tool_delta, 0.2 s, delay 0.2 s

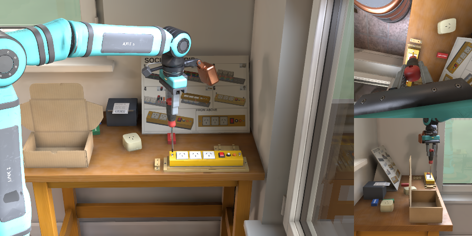R -15 694 1377, -3 100 -2, -43 0 90, 31. Base. Camera 918, 0 47 88, 100 0 0

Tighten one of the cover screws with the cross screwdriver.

R500500508502501428491 B500500500
